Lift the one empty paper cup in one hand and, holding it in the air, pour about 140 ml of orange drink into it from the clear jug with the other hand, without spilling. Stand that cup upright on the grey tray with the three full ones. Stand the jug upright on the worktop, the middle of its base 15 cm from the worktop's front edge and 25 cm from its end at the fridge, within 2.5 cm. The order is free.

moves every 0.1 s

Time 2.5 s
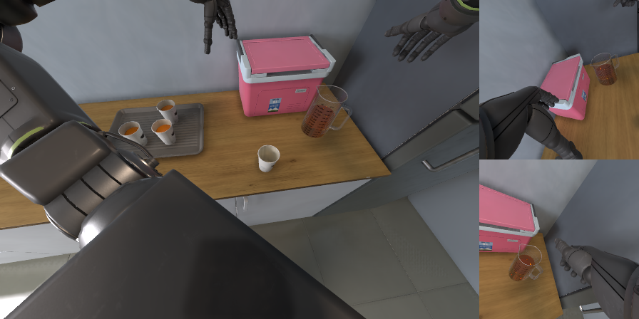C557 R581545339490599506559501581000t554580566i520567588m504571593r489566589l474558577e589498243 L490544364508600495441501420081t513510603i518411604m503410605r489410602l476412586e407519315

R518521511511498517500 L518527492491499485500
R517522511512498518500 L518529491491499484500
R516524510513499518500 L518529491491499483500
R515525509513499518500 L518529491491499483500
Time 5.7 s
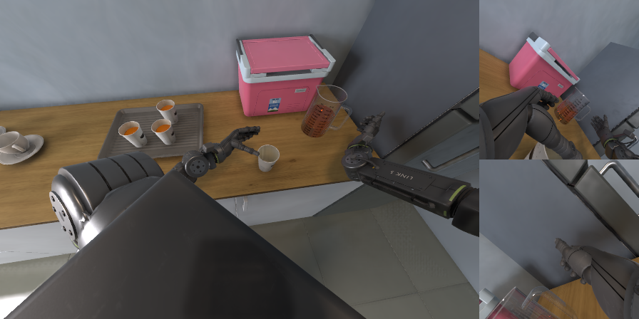C557 R603598357484500599599500516000t554580566i520567588m504571593r489566589l474558577e605559253 L514598332600505492492500400081t513510603i518411604m503410605r489410602l476412586e419613258

hold
hold
L500499498
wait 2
R500498499
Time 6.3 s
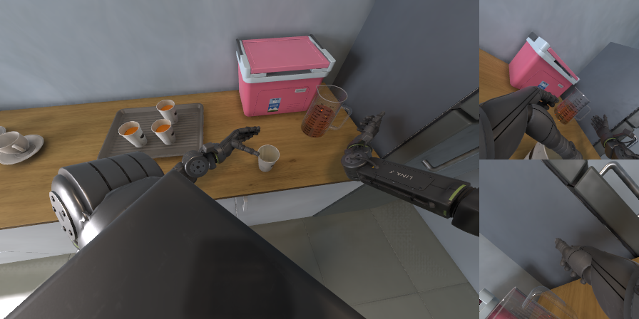C557 R603598357484500599599500516000t554580566i520567588m504571593r489566589l474558577e605559253 L514598332600505492492500400081t513510603i518411604m503410605r489410602l476412586e419613258

hold
hold
hold
L500505499
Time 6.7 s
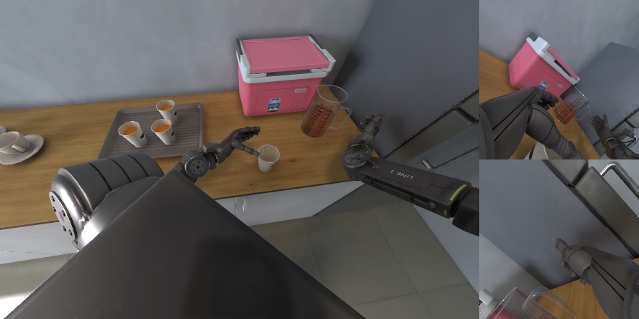C557 R603598357484500599599500516000t554580566i520567588m504571593r489566589l474558577e605559253 L514598332600505492492500400081t513510603i518411604m503410605r489410602l476412586e419613258

L501511498
L502518497
L503523497
L506526497
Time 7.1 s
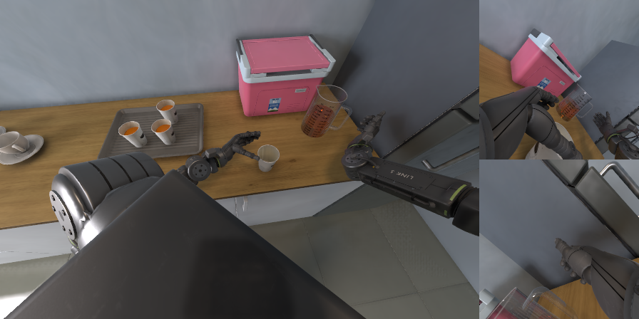C557 R603598357484500599599500516000t554580566i520567588m504571593r489566589l474558577e605559253 L515603331600505492492500400081t513510603i518411604m503410605r489410602l476412586e417611259

L510528496
L514526496
L517522496
L517516496
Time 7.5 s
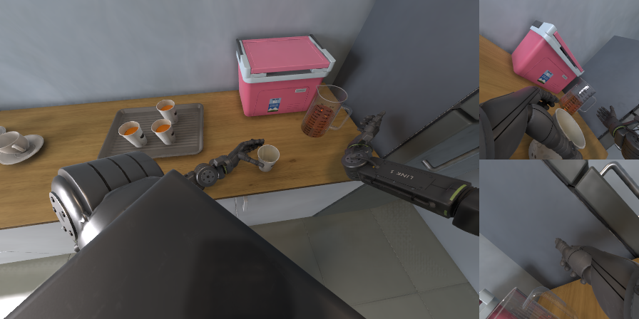C557 R603598357484500599599500516000t554580566i520567588m504571593r489566589l474558577e605559253 L520613330600505492492501400081t513510603i518411604m503410605r489410602l476412586e417612262

L516511497
L513507497
L510504498499501500500
L506502498
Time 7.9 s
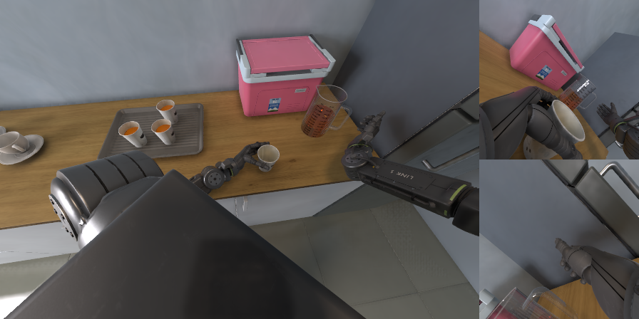C557 R603598357484500599599500516000t554580566i520567588m504571593r489566589l474558577e605559253 L524616330599505491491500400081t513510603i518411604m503410605r489410602l476412586e422615262

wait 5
L499499499
hold
hold
R497502502 Lt500496501i500505501m500505500r500505500l500503502
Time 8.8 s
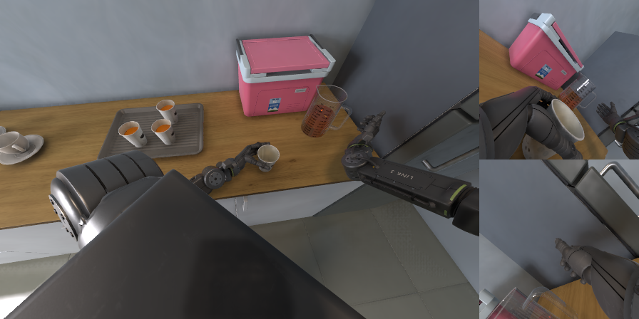C557 R603598357484500599599500516000t554580566i520567588m504571593r489566589l474558577e605559253 L524616329599505491491500400081t513510603i518411604m503410605r489410602l476412586e422615262

R496505506
R493507511 Li500505501m500505500r500505500l500503502
R492507514 Lt500494500i500505500m500505500r500505500l500504502
R489506518 Lt500494500i500505500m500505500r500505500
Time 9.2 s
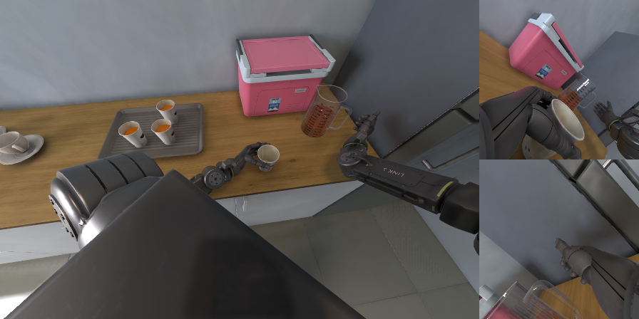C557 R601600361484500599599500516000t554580566i520567588m504571593r489566589l474558577e602561256 L524616329599505491491500400076t513505604i518417606m503416605r490416602l476416588e422615262

R487505520 Li500504500m500505500r500505500l500503502
R486504519e483516512 Lt500495500i500504500m500505500r500505500
R486502517 Lt500494500i500504500m500505500r500505500l501503501
R488501514 Lt500499500i500499500m500505500r500505500l501505502
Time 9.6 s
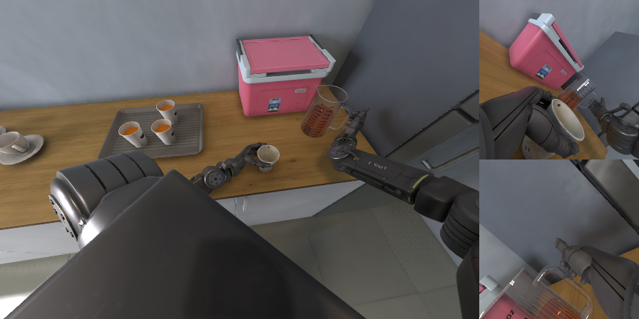C557 R597602368484500599599500516000t554580566i520567588m504571593r489566589l474558577e596566260 L524616329599505491491500400065t513500604i518422605m503423605r490423602l477421590e422615262

R489500511 Li500499500m500505500r500505500l500505502
R492499508 Lt500495500i500503500m500501500r500504500
R493499506 Lt500488501i500506501l500502500
Lt500485501i500507501m500501500r500501500
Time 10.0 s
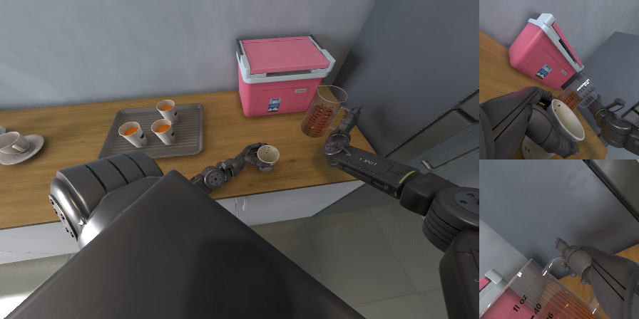C557 R594602371484500599599500516000t554580566i520567588m504571593r489566589l474558577e593568263 L525616329599505491491500400063t513499604i518423605m503424605r490426602l477426592e422615262

hold
Lt499489500i500507500m500504500r500502500
hold
Rt500500501 Lr500503500
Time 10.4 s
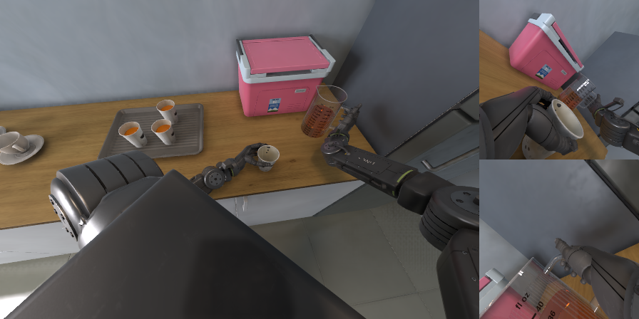C557 R594602372484500599599500516000t554580566i520567588m504571593r489566589l474558577e592568263 L524616329599505491491500400060t513496605i518423606m503424605r490426602l477426591e422615262

Lt500490500
Rt499500501 Le506503494
hold
Ri500496498m500495498r500495498l500497498 Lt500490499i500506500m500503499r500503500l500502500e511505489
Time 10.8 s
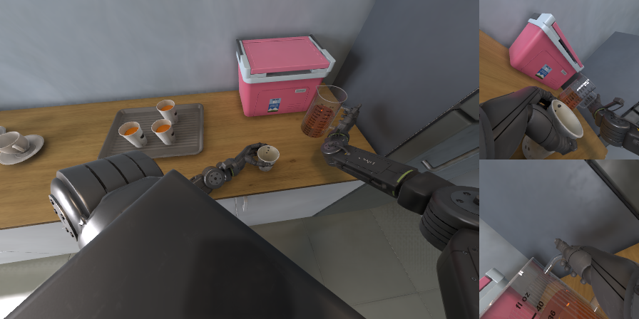C557 R594602372484500599599500516000t554580567i520567588m504571593r489566589l474558577e592568263 L525616329599505491491500400058t513495605i518424605m503425605r490427602l477426591e423616261

Ri499489494m500488494r501488494l501491494 L500498498501501499500
Ri499489494m500488493r501489494 L499497498502502498500e482492522
Ri499490493m500489493r501490493l501492494 L495495498502503496500
Ri500492492m500491492r500491492l501493493 L490493500502502494500e451462573
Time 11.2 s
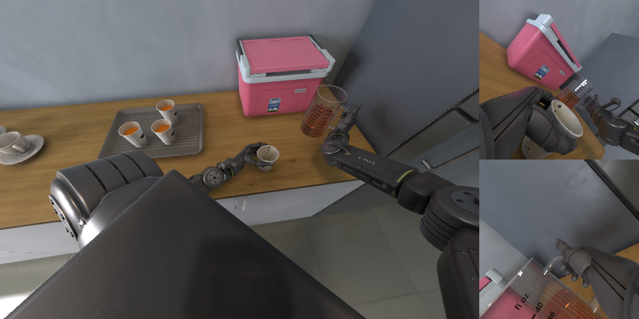C557 R593602372484500599599500516000t554580568i519556581m504558586r490554582l475549571e592568264 L524615329599503489489502401056t513494604i518425605m503426605r489428602l477428591e419613266

Ri500493492m500492491r500492491l500494493 L488491504501497494500e467472550
Ri500494492m500493491r500493491l500495493 L490490509501490497500t500489500i500508500m500505500r500503500l500501500e491491512
Ri500495492m500494491r500495491l500500501 L498488511500485499500l500502500e508508491
Ri500495491m500494490r500495491l500501502 L506487510500483501500e512510501
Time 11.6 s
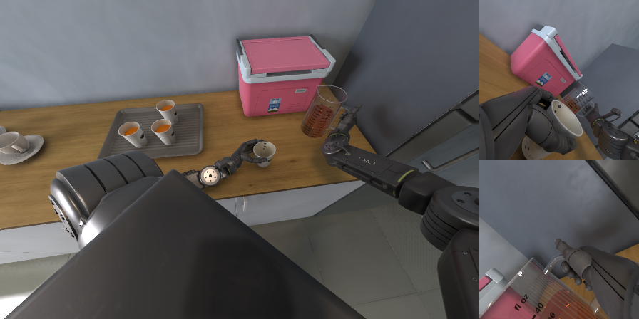C557 R594602372484500599599500516000t554580568i519548571m504549575r490545571l475543564e593568263 L521612332600498497498503400055t513494604i518426605m503427605r489429602l477429592e412608275

Ri500495491m500494490r500495490 L514488511499483502500e515509519
Ri500495491m500495490r500495490 L519488512498482503500e521511526
Ri500496491m500495490r500496490 L524485513498482504500e532517524
Ri501500500m501500500r500501500l500499499 L527482514498482504500
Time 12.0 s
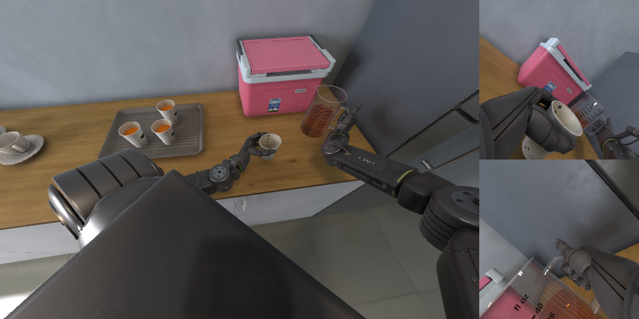C557 R594602372484500599599500516000t554580568i519542561m504543564r490540560l475544566e592568263 L526608337599500516516502401054t513494604i518427605m503428605r489429602l477430592e419612282

Ri500500499m500500499r500501500 L527481516498483503500
Ri500500499m500500499r500500499 L525481517498484502500
Ri500500499m499500498r500500499l500499498 L520484516499486502500
Ri500500498m500500498r500500498l500499498 L515487514499488501500
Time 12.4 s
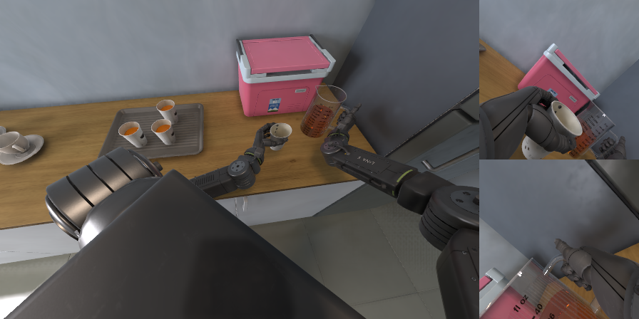C557 R593602372485500599599500515000t554580568i519541560m504542561r490539558l475543565e592568263 L535601344593504537537501407053t513493604i518427605m503428605r489430602l477430592e434619286

Rm500500498 L510490511499490501500
Ri500500497m500500497r500500498l500499499 L507492508499492500500
R501499498500499500500r500500498l500499499 L504495504
Rm500500497r500500498
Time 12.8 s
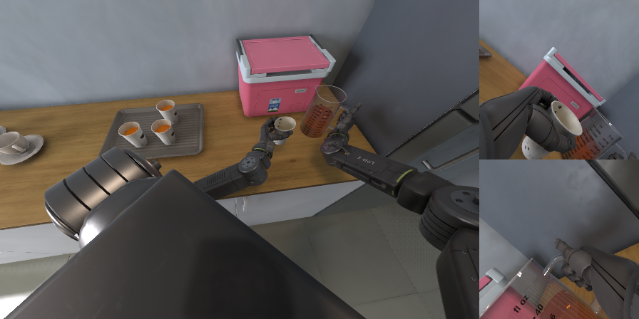C557 R593602372485500599599500515000t554580568i519541559m504541559r490540558l475542563e592568263 L538599348589505546546500411053t513493604i518427605m503428605r489430602l477430592e443622286

Ri500500497r500500498l500499499 L501499499500499500500
Rm500500497r500500498 L500499499
Rr500500498
Ri500500497m500500497r500500498 L500499499
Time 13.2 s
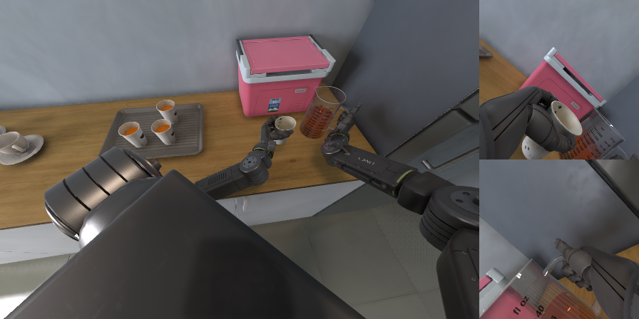C557 R593602372484499599599499516000t554580567i519540558m504540558r490539556l475542563e592568263 L538599348588505547547500412053t513493604i518427605m503428605r489430602l477430592e444622286

R500498498r500500498
R500496499500500503500m500500497r500500498
R500492499501500504500r500500498l500499499
R499487499502500506500i500500497r500500498
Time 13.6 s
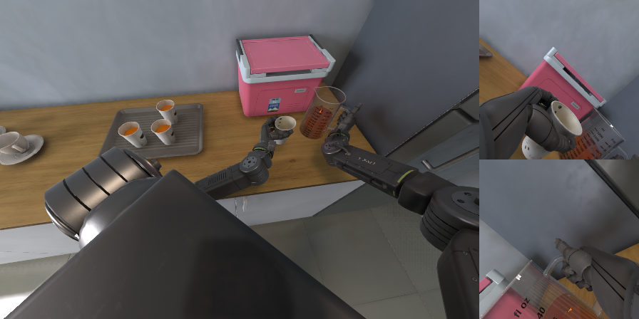C557 R593601372484498599599501516000t554580567i519540557m504540557r490538555l475542563e592568263 L538599348588505547547500412053t513493604i518427605m503428605r489430602l477430592e443622286

R499482498502500506500m500500497r500500498 Lt501490499r500503500
R500478497502500506500r500500498l500499499
R500474497502500506500i501501497m500500497r500500498
R500472498502500506500t498501499r500500498
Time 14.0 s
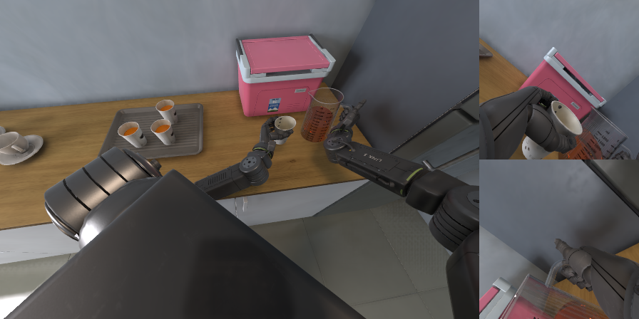C557 R593597371485495599599506516000t554580568i518537556m504538555r490539554l475542562e594565262 L538599348588505547547500412052t513493604i518427605m503428605r489430602l477430592e443622286

R499471498502499506500t497502499i501502496m500500497r500500498
R500472499t496502499i500502496r500500498l500499499
R500476500501500504500t496502499m500501498
R500479500i500502497m500501498r500500498 Lt499490500i499506500
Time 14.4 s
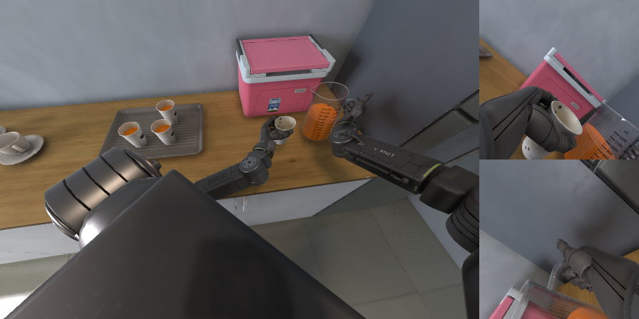C557 R593588372484492598598509517000t551582567i518535554m504537552r490539551l475541561e597560261 L538599348588505547547500412052t513492604i518427605m503428605r489430602l477430592e443622286

R499482499i501502496m501501497l500499499
R499485497r500500498
R500488497499500503500i501502496m501501497
Rt502499501r500501498l500499499
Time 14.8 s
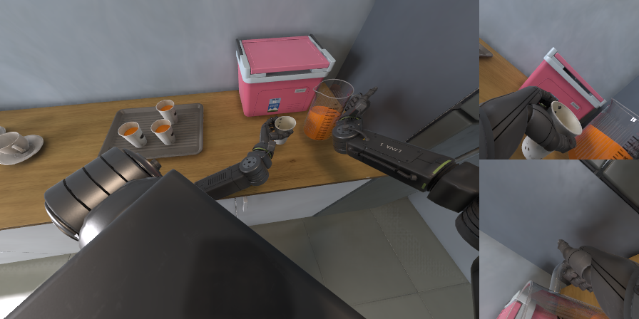C557 R593583372484491598598510516000t549583566i518533552m504536550r490539550l475541561e598558260 L538599348588505547547500412052t513493605i517428605m503429605r489430602l477430592e443622286

Rt505498501i501502496m500501497
hold
R499497498i501503497
R499496497t501499500m500501497l500499499
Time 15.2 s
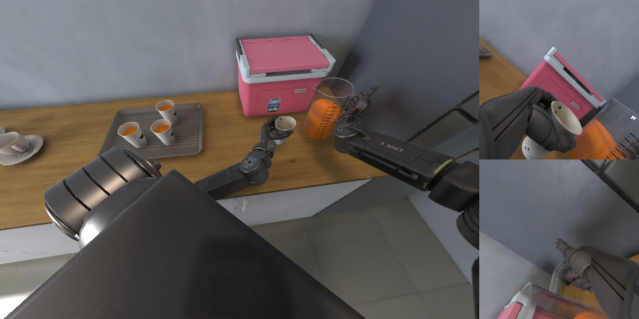C557 R593582372485491598598511516000t554581567i518533550m504535548r490539549l475540560e597558260 L538599348588505547547500412052t513493605i517428605m503429605r489430602l477430592e443622286

R499496498498500503500r500501498
hold
Rm501501497l500500499
hold
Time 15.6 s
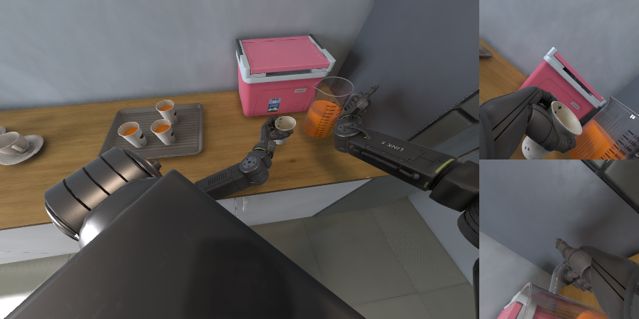C557 R593582372485492598598511516000t554581567i518533550m504535547r490538548l475540559e598557260 L538599348588505547547500412052t513492605i517428605m503429605r489430602l477430592e443622286

Rr500501498
Rl500500499
R500498498499500503500
hold
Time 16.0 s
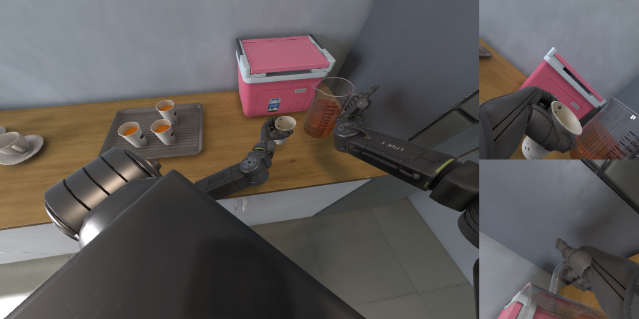C557 R593582372485491598598512516000t554580567i518532550m504534546r490538548l475541558e598557260 L538599348588505547547500412052t513492605i517428605m503429605r489430602l477430592e443622286

R499497499499498502500l500500499 Lt498490499i500505500
R498496501499496501500r500501498
R496496503499494501500
R495496504499493501500l500500499
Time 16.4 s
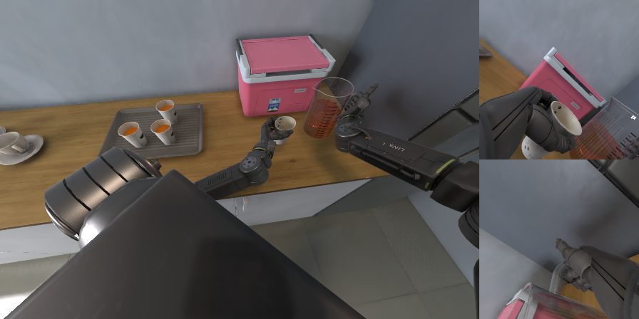C557 R593582373481491598597511520000t554580567i518532550m504534546r490538548l475541557e598557260 L538599348588505547547500412052t512492604i517428605m503428605r489430602l477430592e443622286

R494496505499491500500
R493495506500490499500
R492495507500488498500l500500499
R491494508500487498500
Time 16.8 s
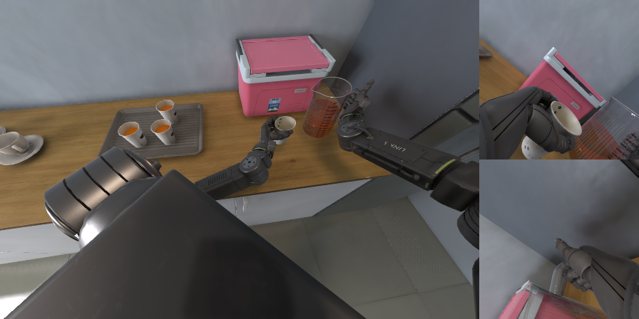C557 R590581375470491595595508531000t554580567i518532550m504534546r490538547l475541557e598558260 L538599348588505547547500412052t512492604i517428605m503428605r489430602l477430592e443622286

R490494508500486497500 Lt501490499
R490493508500486497500l500500499e496500505
R489493508500485496500e495502507
R488493508501485495500e493501507
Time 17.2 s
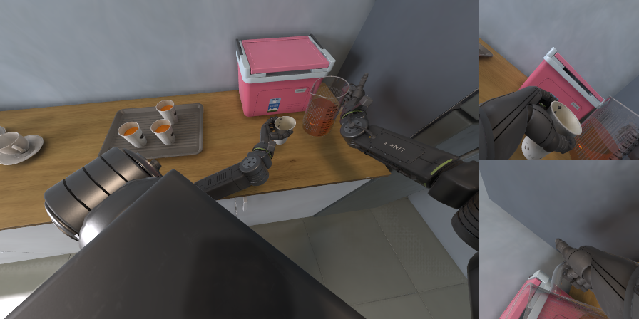C557 R586580379454491588588502547000t554580567i518532550m504534546r490538547l475541556e596558261 L538599348588505547547500412052t512492604i517428605m503428605r489430602l477430592e443622286

R487493507501486494500l500500499
R487492506501487493500r500501498
R486492504501488492500
R485491503501488491500l500500499
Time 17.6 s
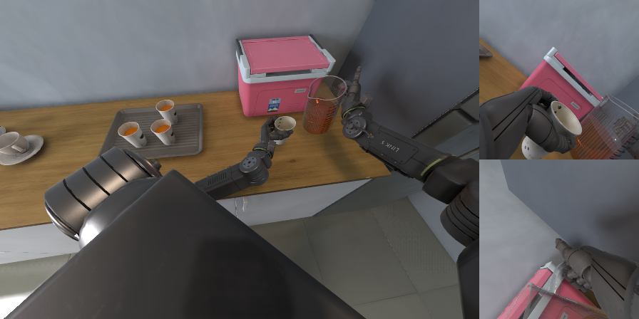C557 R581578381439493579579492560000t554580567i518532550m504534546r490538547l475541555e594559263 L538599348588505547547500412052t512492604i517427605m503428605r489430602l477430592e443622286

R484490502502489491500
R484489501503490490500
R484489499504492490500l500500499
R485489497504494489500
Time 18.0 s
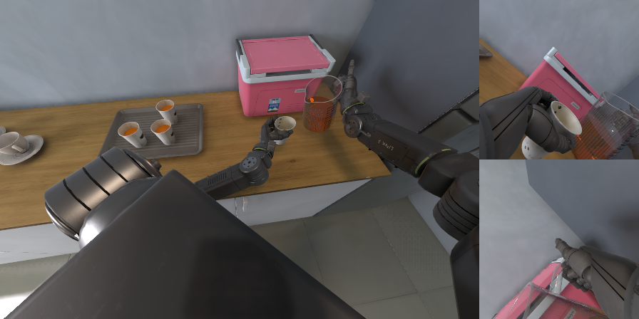C557 R575576382430498571570479569000t554580566i518532550m504534546r490538547l475542554e591558266 L538599348588505547547500412052t512492604i517428605m503428605r489430602l477430592e443622286

R487490495503496490500
R488490494503497491500l500500499
R490491494502498493500
R491492494502498494500
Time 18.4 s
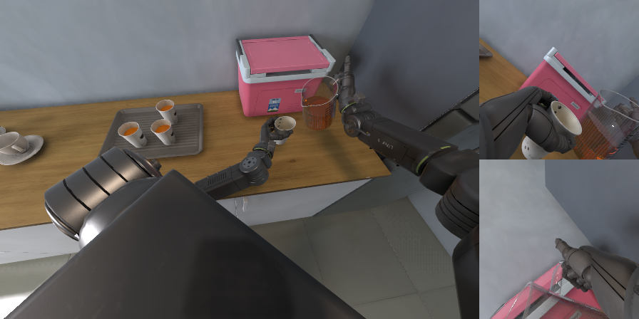C557 R571574381427502568564468570000t554580566i518532550m504534546r490538547l475542553e591557266 L538599348588505547547500412052t512492604i517428605m503428605r489430602l477430592e443622286

R493493494501499495500l500500499
R495495495501499496500
R497496496500500497500
Rl500500499
